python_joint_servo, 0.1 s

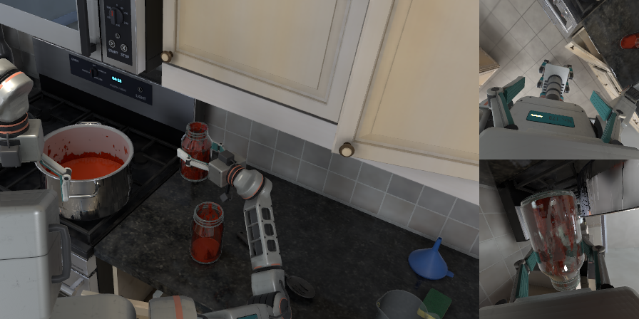R joints 40 42 -7 86 -109 53 -49, 771 -396 1170, 85 52 -8, -53 85 -1, 95. L joints 143 10 -88 82 -88 133 -149, 343 10 1368, 0 0 -100, 0 -100 0, 144. Torso joints 310. Camera -500 -203 2115, 77 -21 -60, -18 -98 10
right.servo_j([0.699, 0.727, -0.122, 1.503, -1.897, 0.932, -0.856])
right.gripper.move(0.095)
left.servo_j([2.503, 0.173, -1.538, 1.430, -1.530, 2.329, -2.599])
left.gripper.move(0.144)
torso.move(0.310)

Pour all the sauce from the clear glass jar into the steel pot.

right.servo_j([0.681, 0.699, -0.072, 1.289, -1.741, 0.959, -1.162])
right.gripper.move(0.075)
left.servo_j([2.502, 0.175, -1.537, 1.433, -1.530, 2.328, -2.597])
